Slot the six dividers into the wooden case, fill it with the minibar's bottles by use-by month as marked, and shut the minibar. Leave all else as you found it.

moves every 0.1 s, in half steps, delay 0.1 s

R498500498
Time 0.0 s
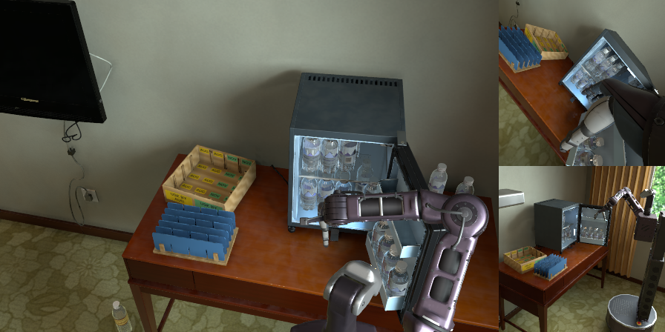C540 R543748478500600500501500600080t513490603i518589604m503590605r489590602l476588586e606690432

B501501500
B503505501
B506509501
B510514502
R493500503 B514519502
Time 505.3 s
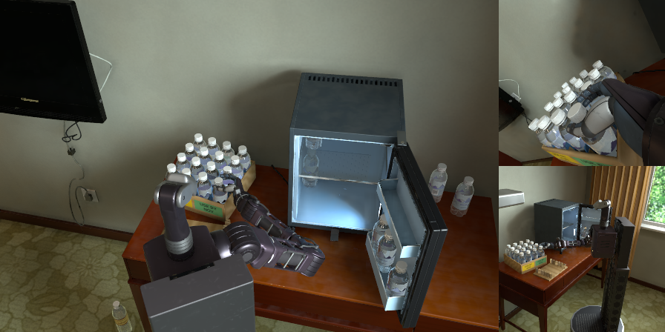C540 R465809592411514543543501590042t513512605i520566606m505567605r491534551l482534547e537809501

Rl501499503
Rr500500502l501500501
R500498498l501500501
R505494497
R507488493r500501501
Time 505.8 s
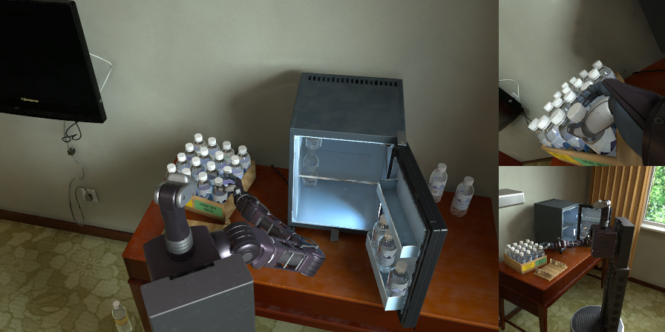C540 R466809591411514543543501590041t513512605i520566606m505566605r491533554l482533550e538809501

R512480492
R516472490e527470498
R525458486
R532444479
R538452458500496500500
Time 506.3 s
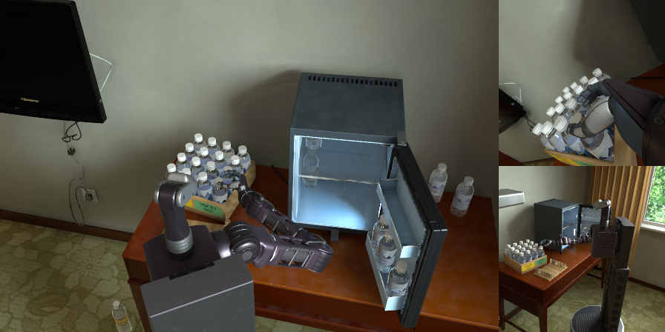C540 R472800588411514543543501590041t513512605i520566606m505566605r492534555l482533550e545800500

R540472434500490500500
R536494419500486500500
R532510416500484500500
R524514431502488500500
R517512448502490500500
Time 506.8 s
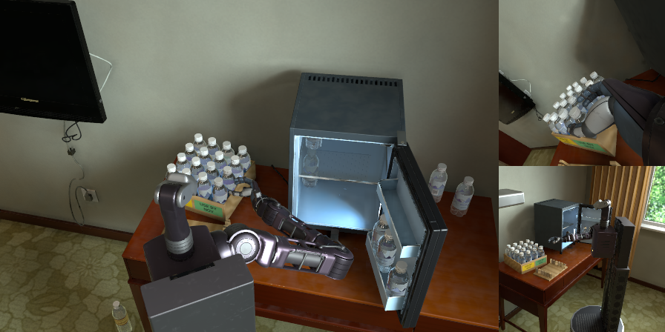C540 R481798568407514533533501594041t513512605i520566606m505566605r492534555l482533550e556791482

R509508473
hold
R498502500
R498500500
hold
hold
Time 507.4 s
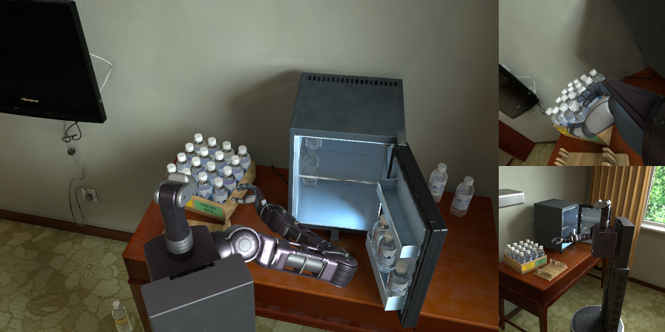C540 R483799566406514531531501595041t513512605i520566606m505566605r492534555l482533550e556791477

hold
hold
R498502502
hold
R498502502
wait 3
B496498496
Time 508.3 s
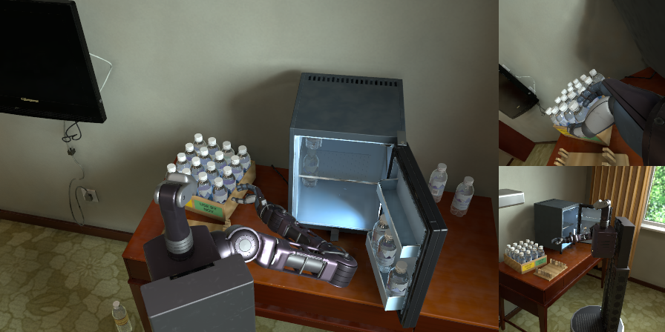C540 R482799566406514531531501595041t513512605i520566606m505566605r492534555l482533550e556791478

B487496488
B477493478
R501496492 B468490470
B459487461
B452485455
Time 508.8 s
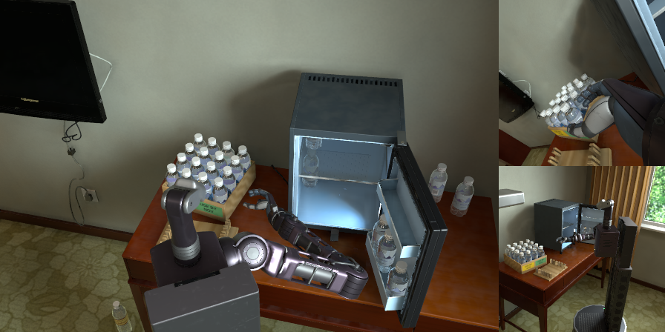C540 R499800555409514538539501592041t513512605i520566606m505566605r492534555l482533550e568791457

B445483449
B442483445
B438482441
B436481440
B436481440
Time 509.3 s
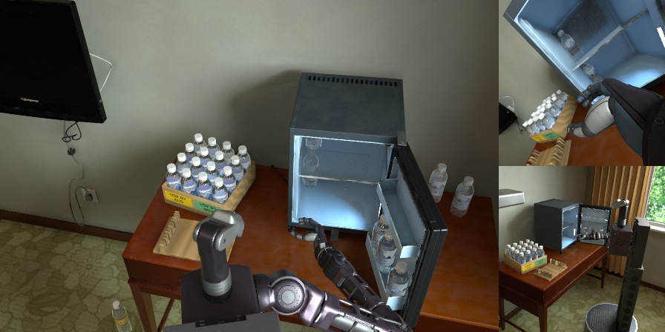C540 R540799516418514556557501582041t513512605i520566606m505566605r492534555l482533550e588791405

B438482442
B443484446
B447484449
B453486455
B460488462
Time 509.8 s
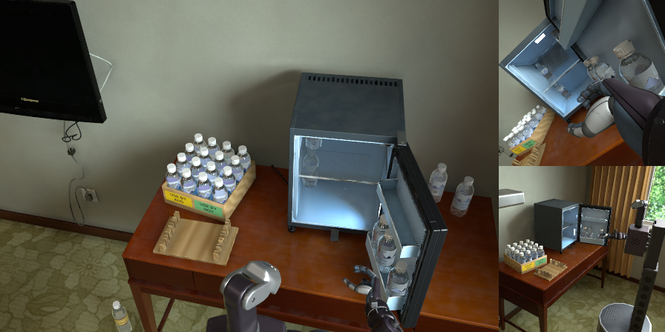C540 R572799469432514572573501569041t513512605i520566606m505566605r492534555l482533550e595791353

B469490471
B478492480
B488496489
hold
hold
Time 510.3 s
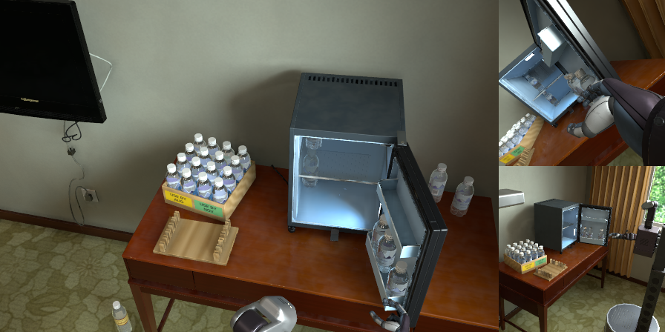C540 R582799449438514577578501562041t513512605i520566606m505566605r492534555l482533550e596791335

hold
hold
hold
hold
hold
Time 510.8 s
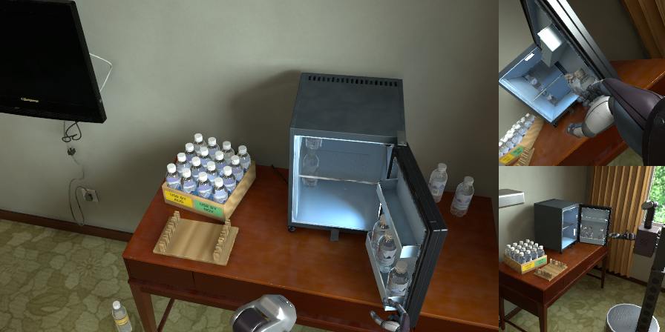C540 R582799449438514577578501562041t513512605i520566606m505566605r492534555l482533550e596791335

R521498495500504500500t500505500i500495500m500495500
R548494490502508500500t500512500i500488500m500488500
R576492482502514500500t500512500i500487500m500488500
R591490479502516500500t500512500i500487500m500487500
R602490483502516500500t500504500i500493500m500494500
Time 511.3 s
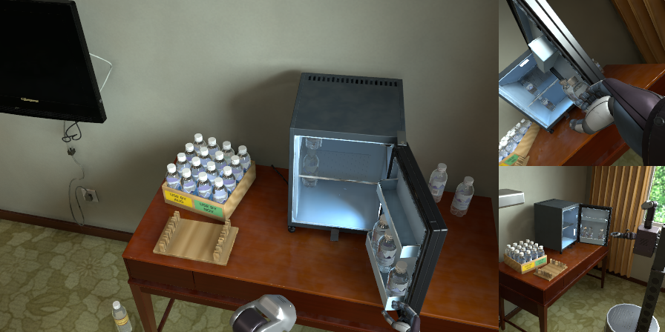C540 R597798446445513582583500556015t513525605i520552606m505553606r492534555l482533550e595788331

R605492493502514500500t500505500i500496500m500495500
R607494504500510500500t500504499i499497499m500498499
R605498518500506500500t501510497i499494498m500495498r500500499l500500499
R591498536t500502500i500500499m500499500r500500501l500499500
R571500550i500502501r500500501l500500501
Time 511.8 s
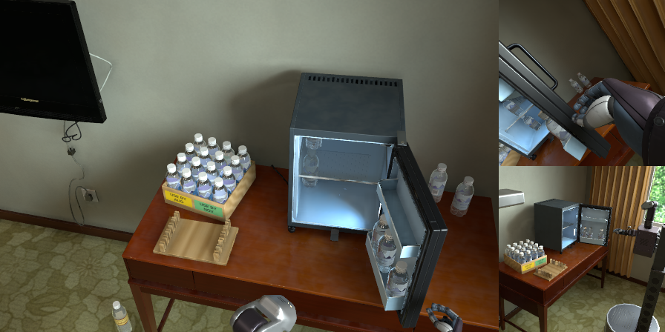C540 R624797448450512586587500550000t513533603i520545604m505546604r492534555l482533550e602781338

R537498567500502500500i500503501m500502501l500500501
R503498578
R479498578
R464500569
R438502540498502500500
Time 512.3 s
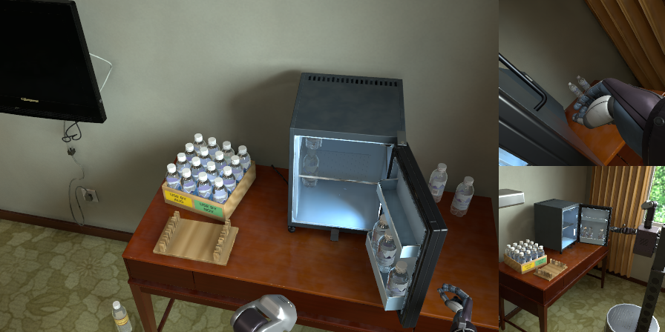C540 R626796466451512586587500549005t513531605i520548605m505548605r492534556l482533551e607783354

R415500512498504500500
R403500498500506500500e473550481
R399498497e470552487
R402498504500504500500t500497500e468554497
R403498508500504500500e466556508
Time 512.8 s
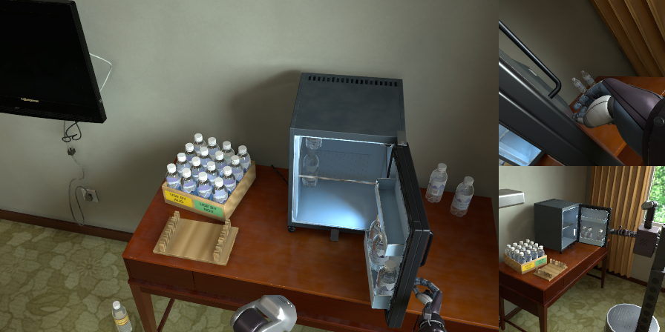C540 R605797468454512588589500546003t513532604i520548605m505548605r492534556l482533551e600796352

R406500515500506498500e466556521
R408500519e464556532
R409500525500504500500e460558544
R410500531500504500500t500499501e456558554
R412498538500506500500e451556563
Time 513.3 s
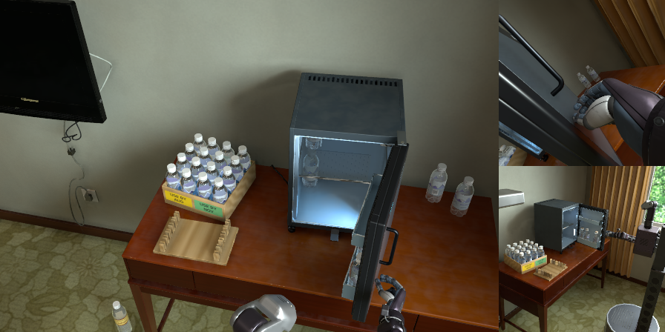C540 R582797472459512590591500541004t513531604i520548605m505548605r492534556l482533551e590811362

R414500542500506500500e444552570
R417500547500504500500e439548573
R418500551500504500500e435542574
R424500556500504500500e430534577
R427500561500506500500e430524575
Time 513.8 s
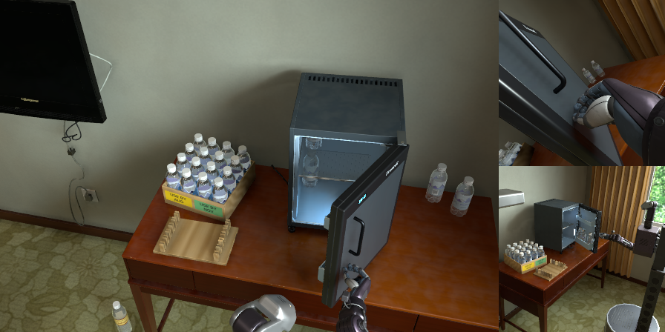C540 R559797486464512592593500536004t513531605i520548605m505548605r492534556l482533551e573823381

R432500564500506500500
R436500568500506500500
R441500571500504500500
R445500574500504500500e451488575
R449500577500506500500e475472577
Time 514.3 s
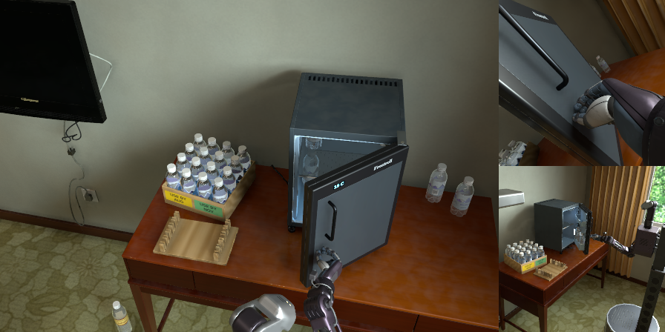C540 R544797502468512594595500532005t513531605i520548605m505548605r492534556l482533551e556824400

R457500576500506500500e487462577
R468498570500504500500e481466566
R473498562500504500500e471472554
R476500559500504500500e465474549
R480500558498504500500e466470547
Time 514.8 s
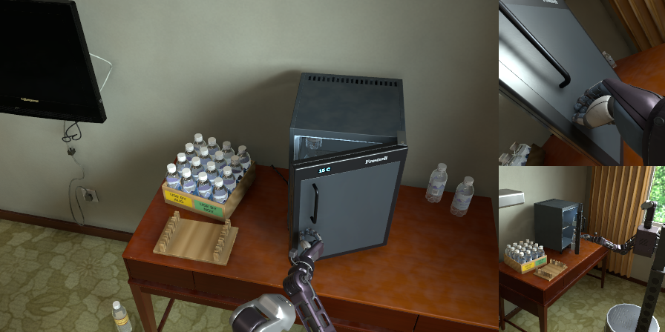C540 R535797520472512595596500528005t513530605i520548605m505548605r492534556l482533551e549816416

R483500554498504500500e468470543
R488498549
R491498541500502500500
R494498537500502500500
R494500534500502500500e491470529
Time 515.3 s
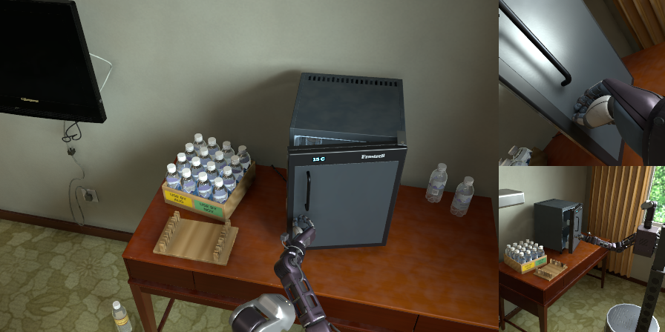C540 R532797535475512596597500525005t513530605i520548605m505548605r492534556l482533551e542809426

R494500534500502500500e499464532
R496500536500502500500e500458535
R494498535500502500500e496456534
R494498534500502500500e492454533
R495498530498502500500e489456529
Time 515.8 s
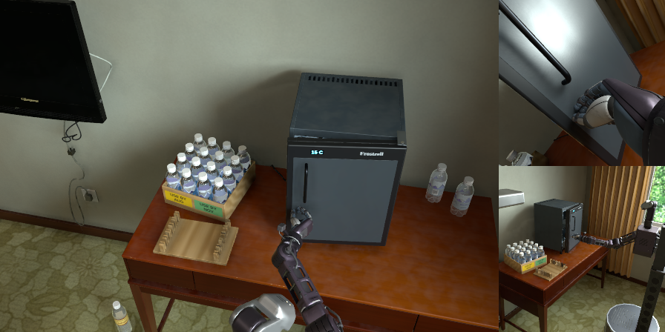C540 R531797543477512597597500523005t513530605i520548605m505548605r492534556l482533551e541798434

R497498518e493472519
R499498506
hold
hold
hold
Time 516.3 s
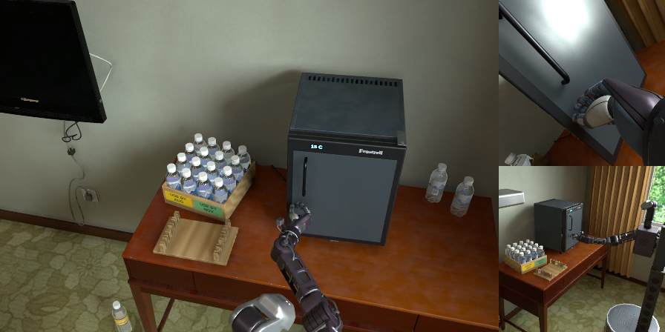C540 R531797547477513597597500523005t513530605i520548605m505548605r492534556l482533551e540795437

hold
hold
R499498496
hold
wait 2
R500494478t500495500i500505500m500505500
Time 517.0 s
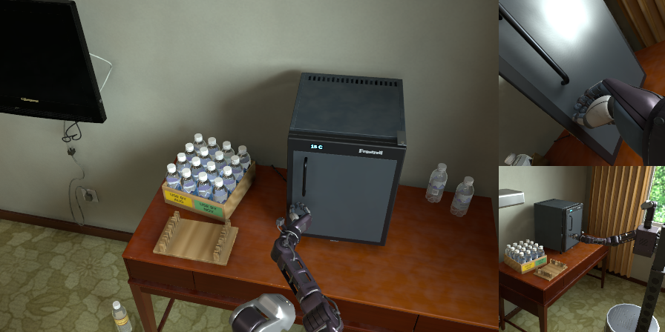C540 R531797546477513597597500523005t513530605i520548605m505548605r492534556l482533551e541795436

R499492455t500483500i500517500m500517500
R500490441t500483500i500517500m500517500
R498488437
R498486437
R499488435e532532465
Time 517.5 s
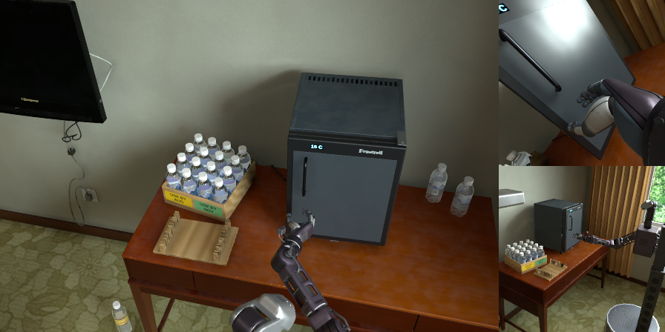C540 R532794531477513597597500523040t513513605i520566605m505566605r492534556l482533551e549806428

R499488435e532528465
R499488435e526526466
R497488443e519524471
R498490453e516518476
R496494473e508510487
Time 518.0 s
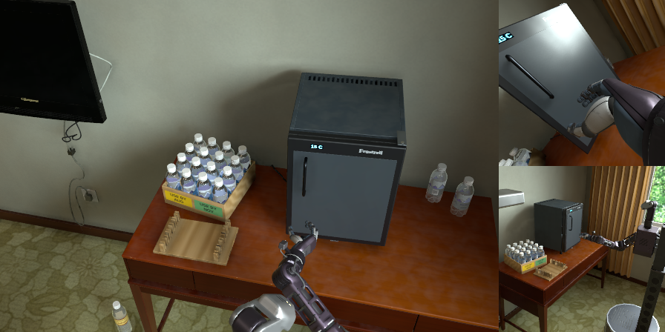C540 R532792518477513597597500523041t513513605i520566605m505566605r492534556l482533551e555812420

R498498489e503502494
hold
hold
hold
hold
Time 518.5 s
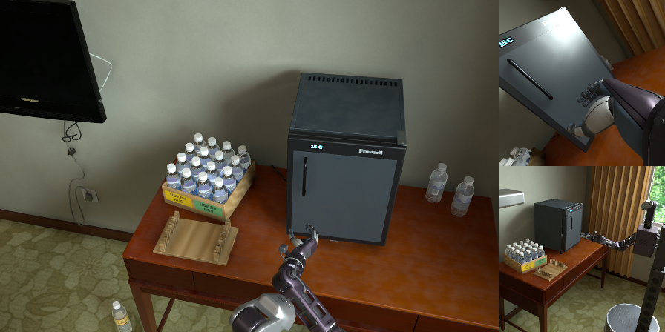C540 R532792516477513597597500523041t513513605i520566605m505566605r492534556l482533551e556812419

hold
hold
hold
hold
hold
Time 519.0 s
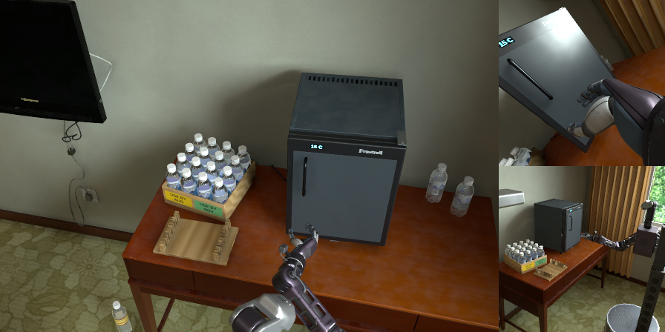C540 R532792516477513597597500523041t513513605i520566605m505566605r492534556l482533551e555812419

done
